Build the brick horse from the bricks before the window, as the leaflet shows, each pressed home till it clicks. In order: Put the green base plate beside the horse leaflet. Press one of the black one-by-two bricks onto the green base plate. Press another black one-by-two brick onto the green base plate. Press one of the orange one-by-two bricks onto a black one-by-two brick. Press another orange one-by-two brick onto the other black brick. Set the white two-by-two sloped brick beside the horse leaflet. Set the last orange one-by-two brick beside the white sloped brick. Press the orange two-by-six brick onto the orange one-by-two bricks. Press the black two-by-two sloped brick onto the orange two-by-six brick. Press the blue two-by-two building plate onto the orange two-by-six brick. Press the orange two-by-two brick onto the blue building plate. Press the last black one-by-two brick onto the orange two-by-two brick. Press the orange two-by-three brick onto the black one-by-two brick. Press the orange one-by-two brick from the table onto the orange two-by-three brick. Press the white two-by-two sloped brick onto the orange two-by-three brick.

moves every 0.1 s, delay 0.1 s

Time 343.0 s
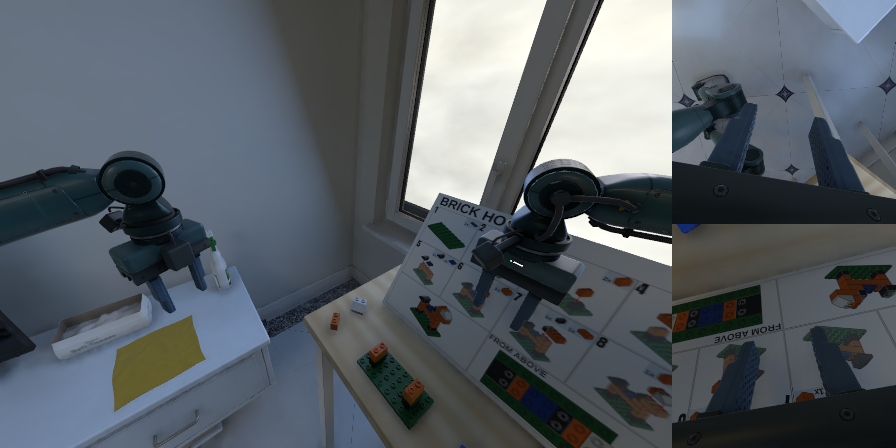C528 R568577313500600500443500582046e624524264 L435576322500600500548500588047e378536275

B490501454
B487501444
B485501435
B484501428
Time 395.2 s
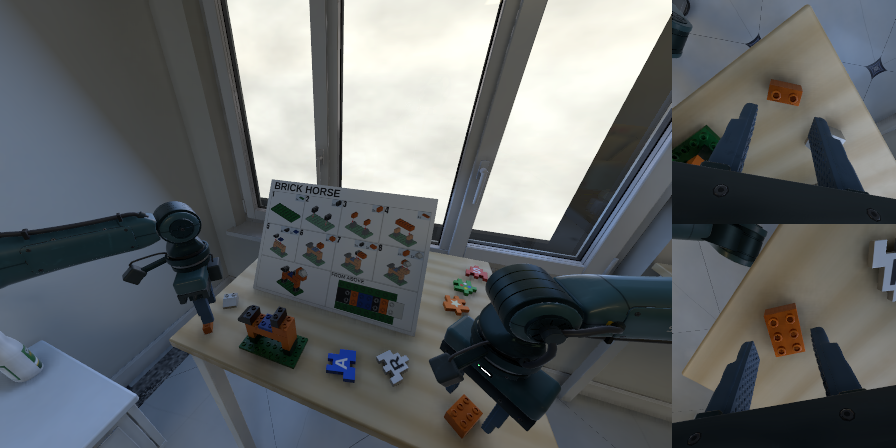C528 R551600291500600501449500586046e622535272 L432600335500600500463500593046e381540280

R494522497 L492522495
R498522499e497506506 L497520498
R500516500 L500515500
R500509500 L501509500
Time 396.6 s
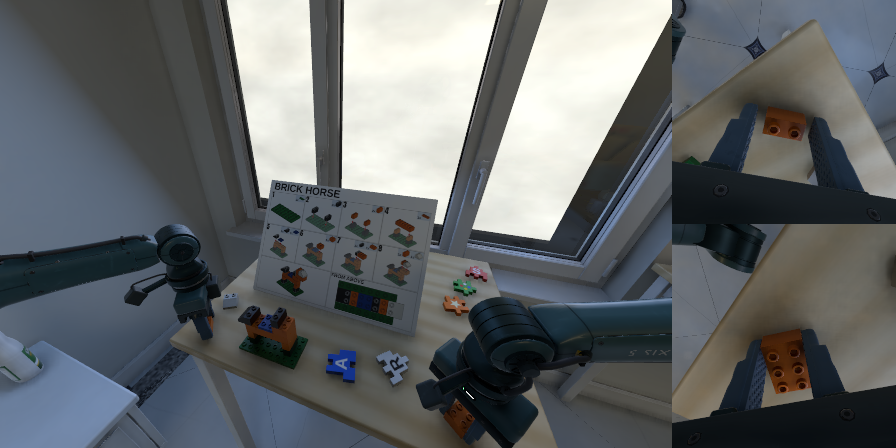C528 R549611290500600500449500586031e620539275 L430610333500600499462500593046e380543279

hold
R500494500
R499484501
R493475503500503500500
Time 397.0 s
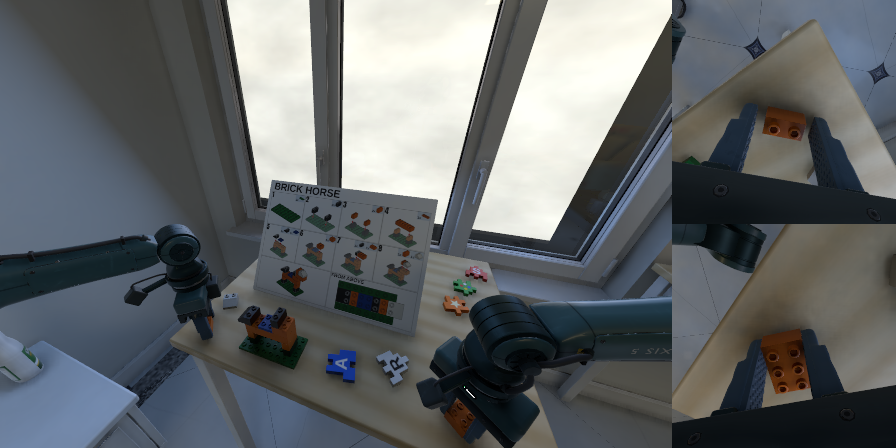C528 R549608290500600501449500586031e620538275 L430610333500600499462500593046e380543279

R482471507499509500500
R469472513499514500500
R457475519500517500500e462479535
R451479521500519500500
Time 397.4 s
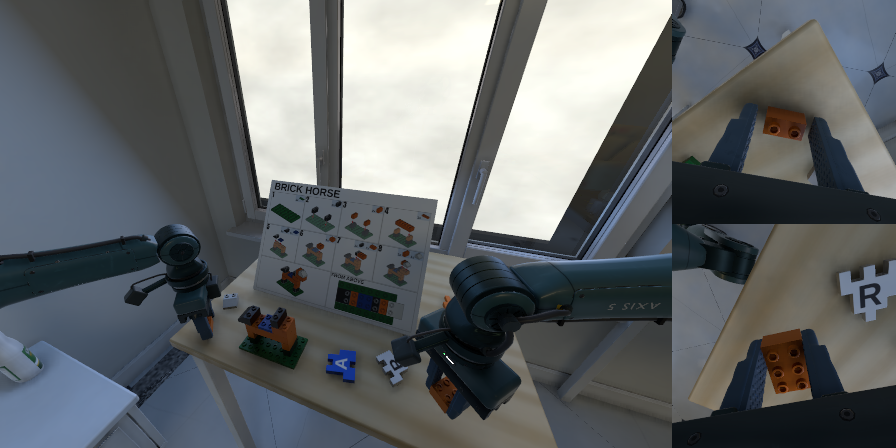C528 R537596295500600500465500594031e610530285 L430610333500600499462500593046e380543279

R446480523501520500500
R445482523501520500500
R445483523501520500500
R446483523501520501500e447487518
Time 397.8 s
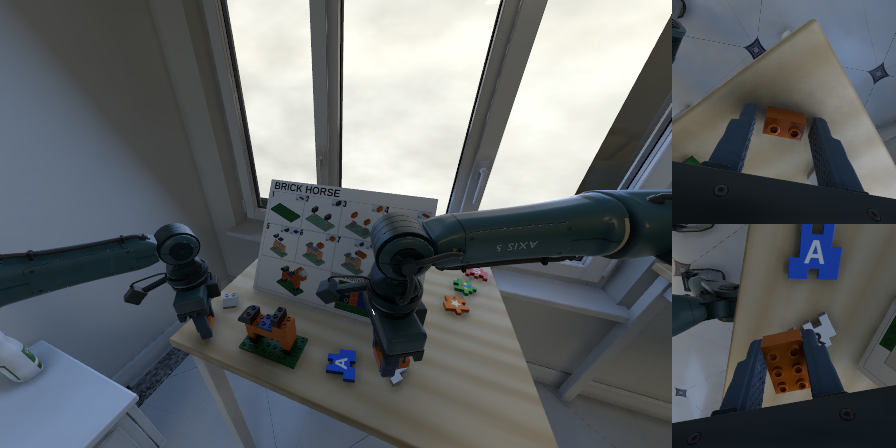C528 R512587306501600500497500600031e587524298 L430609333500600499462500593046e380543279

R446482523501520501500e447487513
R446483523501520501500e446490509
R448485523501519500500e447492505
R453490521501516501500
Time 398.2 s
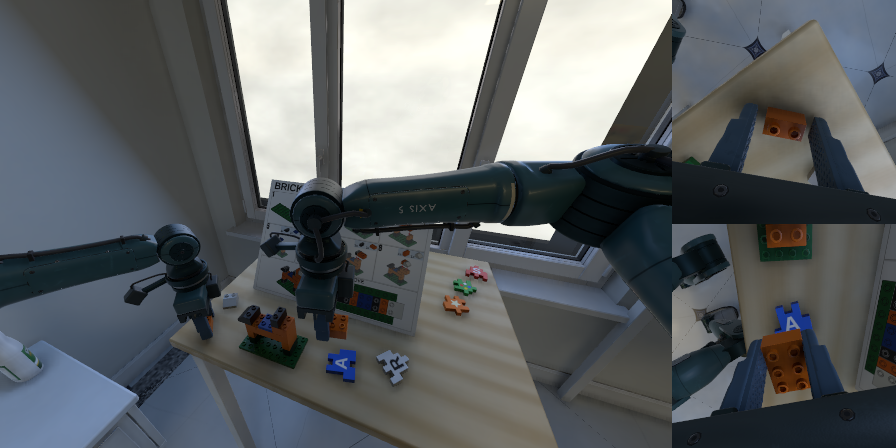C528 R492580315501600500522500597031e564519302 L430610333500600499462500593046e380543279

R460497518501511501500
R473506513501507501500
R488514507
R497518503
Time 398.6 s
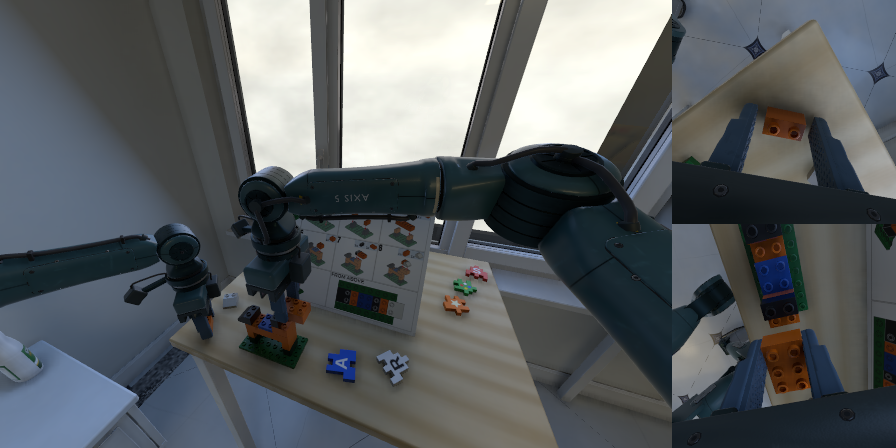C528 R480582320500600500534500594031e552521303 L430610333500600499462500593046e380543279

R500516501
R500511500
R501507500
hold
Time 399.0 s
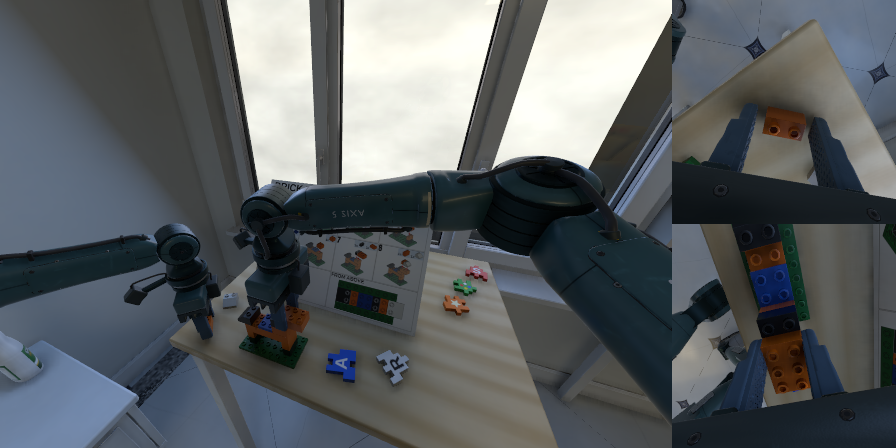C528 R480587320500600500534500594031e552524304 L430610333500600499462500593046e380543279

R500501501
hold
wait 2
R499500500
hold
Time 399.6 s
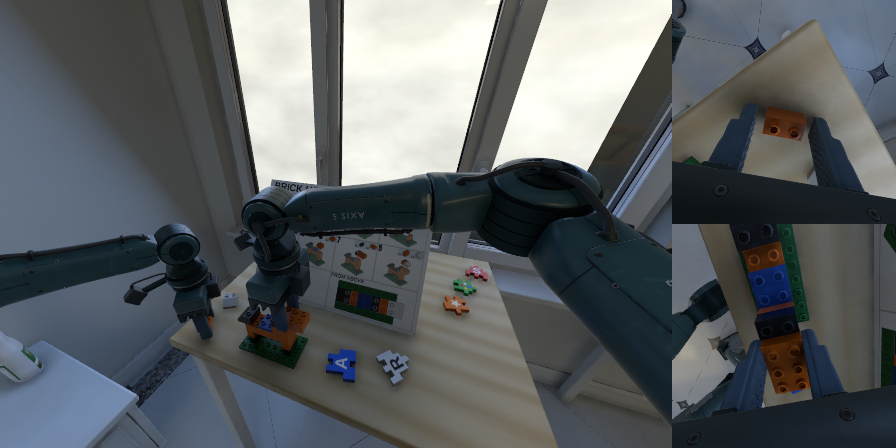C528 R479587320500600500534500594031e551524304 L430610333500600499462500593046e380543279

R499500500
hold
hold
R500503500
R500506500
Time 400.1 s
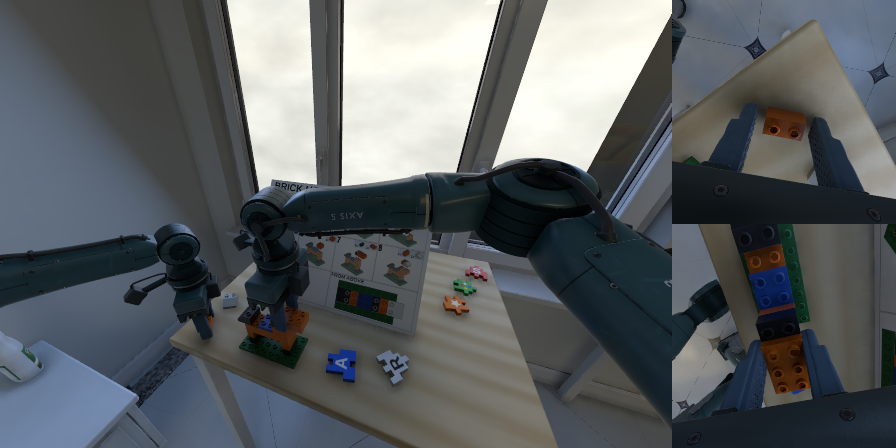C528 R479588320500600500534500594031e551524304 L430610333500600499462500593046e380543279

R500509500
R500510500
R500509500
hold
R500504500
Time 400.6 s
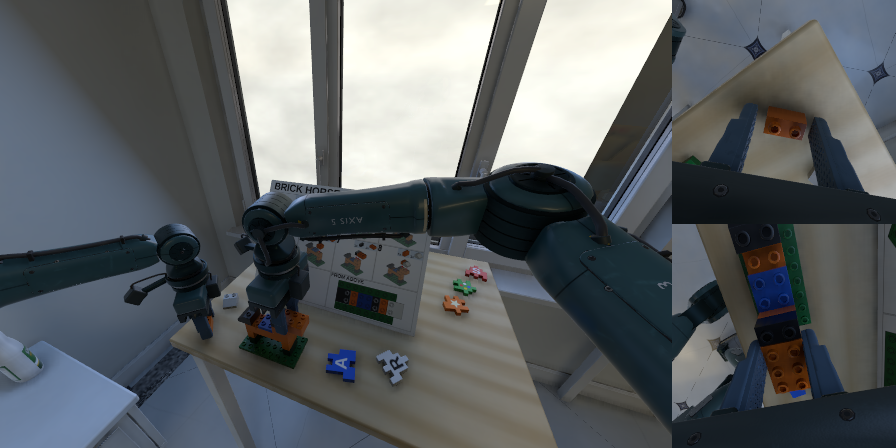C528 R479589321499600500534500594031e551525304 L430610334500600500462500593046e380543279

R500500500
hold
R500499500
hold
hold
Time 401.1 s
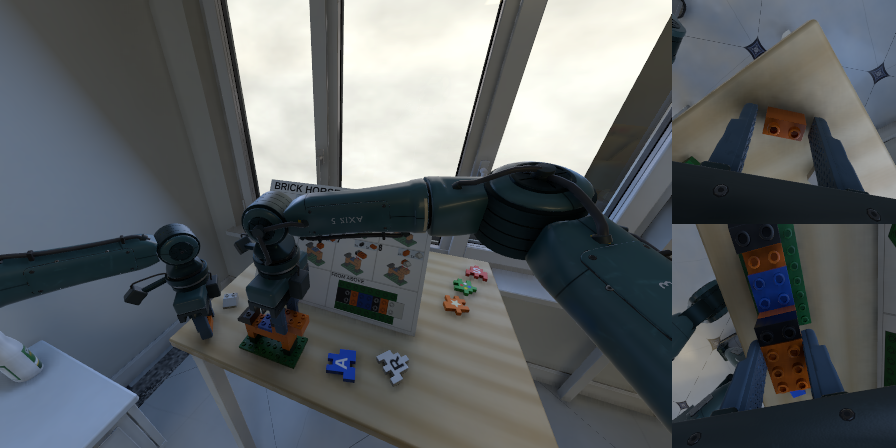C528 R479589320500600500534500594031e551525304 L430610333500600499462500593046e380543279

R500500500500500500510 L500500500501500500460
L500500500501500500460
L500500500500500500460
hold
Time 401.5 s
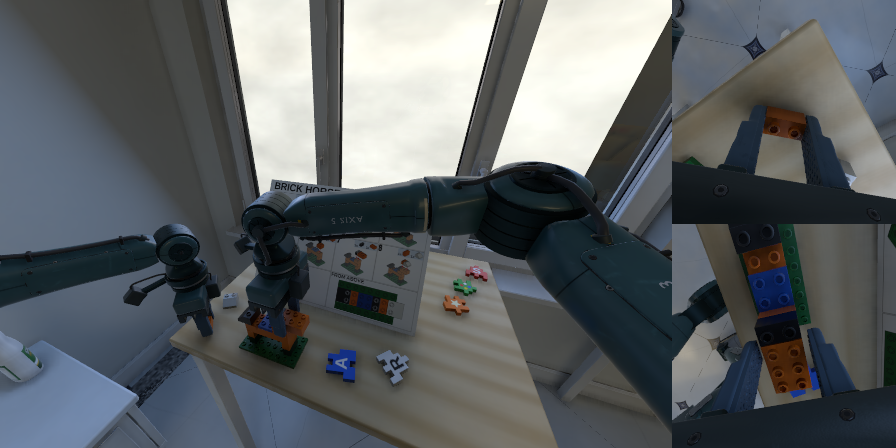C528 R479589320500600500534500594041e551525304 L430609333500600500462500593031e380543279

R500498500 L500499500
R500488500 L500491500
R502479501500500500505 L500480500500501500500
R512480503 L503470499500505500500
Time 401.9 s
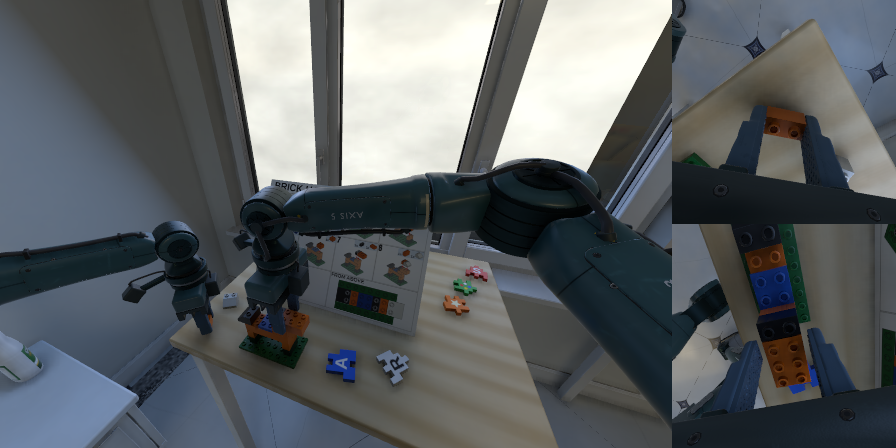C528 R479585320500600500534500594041e552523303 L430605334500600500463500593031e379542278

R525486507 L508465498500511500500e502485501
R538491510 L520462495500516500500
R547495512 L532462492499518500500
R551497514 L542469489499519500500
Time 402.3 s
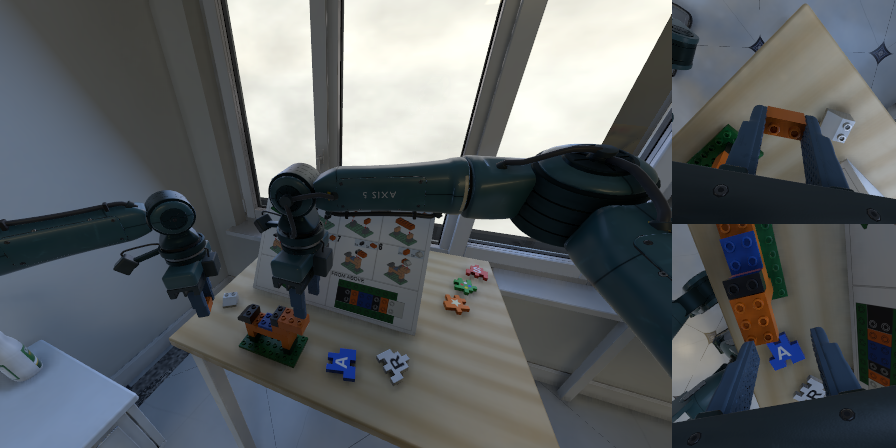C528 R494579324500600501534500594046e565520303 L437589331500600500482500598031e382536281

R554498515e546497492 L549475487500521500500
R553499514 L553480486500521500500
R551498513 L553481486500520499500
R547499512499500499500 L552483486500520499500
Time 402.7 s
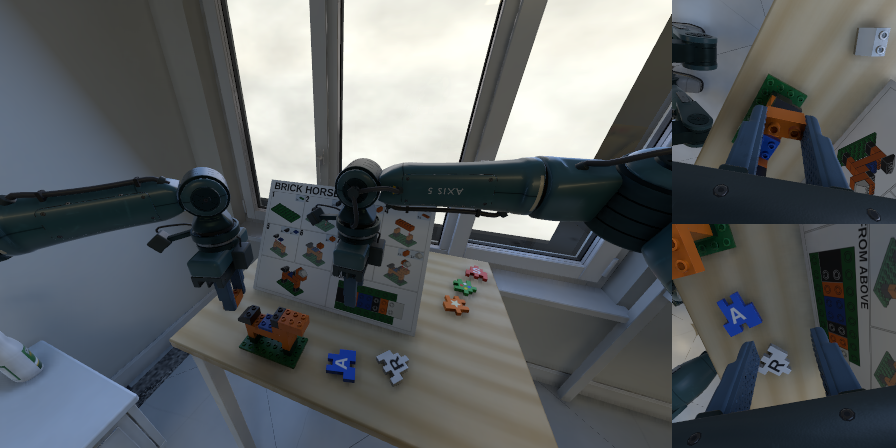C528 R516580330499600501534500594046e584521299 L459581325500600500512500599031e392531291

R539499510 L548486487500518499500
R531499508 L542493488499514500500e530492520
R524499507 L533501491499509500500e525494515
R513499504 L519510495500504499500
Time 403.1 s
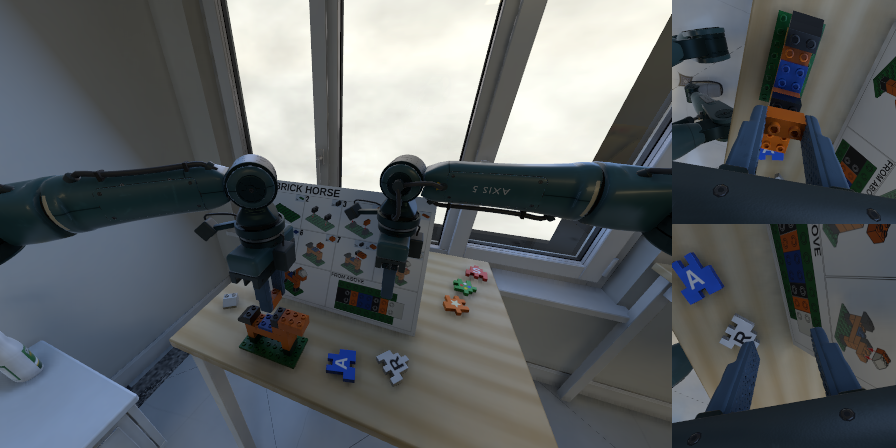C528 R530579333500600500534500594046e593522295 L476577320499600500533501594031e405527300

L506515498
L500513500
L499507501
L500503500
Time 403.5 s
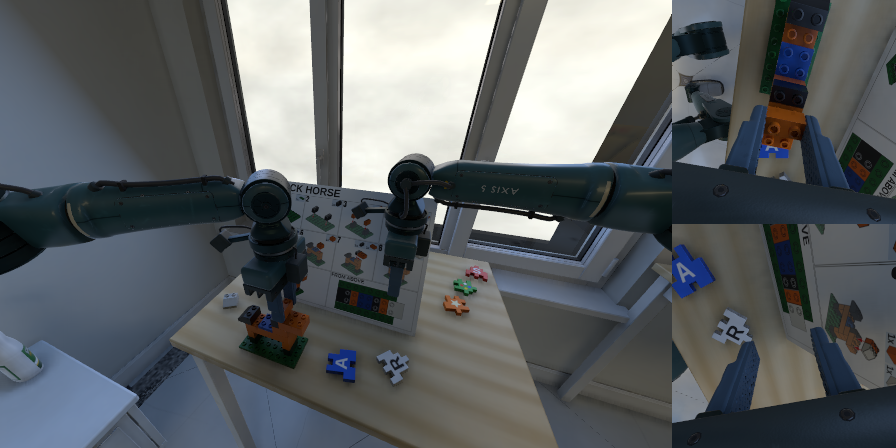C528 R531579333500600500534500594046e594522294 L478582320500600500534500594031e405529301

hold
hold
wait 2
L500500500500501499500
L500502500
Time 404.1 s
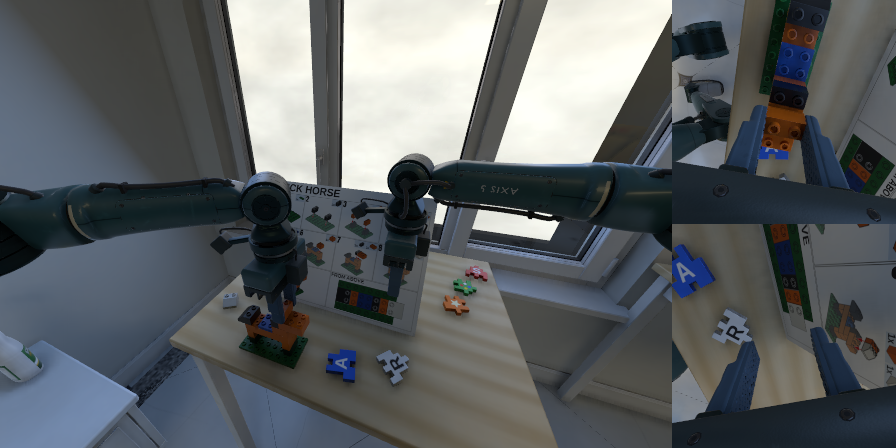C528 R531579333500600500534500594046e594522294 L478582320501600500534500594031e405530301

L500505500
L500508500
L500510500
L500509500
